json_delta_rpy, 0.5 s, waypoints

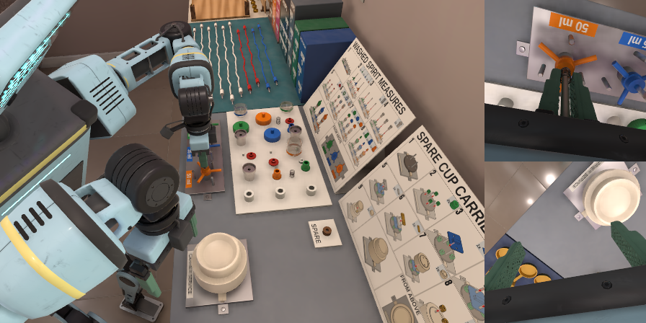R 497 -22 237, 0 0 -100, 0 100 0, 110. L 334 338 76, -1 0 -100, -50 87 0, 14. Base. Camera 737 -219 755, -31 63 -71, 91 41 -4

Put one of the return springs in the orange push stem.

{"right": {"position": {"x": 1.0, "y": 0.6, "z": -0.5}, "rotation": {"roll": -0.2, "pitch": 0.1, "yaw": 0.0}}, "left": {"position": {"x": 0.0, "y": 0.0, "z": -2.0}, "rotation": {"roll": 0.0, "pitch": 0.0, "yaw": -0.5}, "grip": 0.21}, "base": {"forward": 0.2, "left": 0.4, "turn_left": 0.0}}
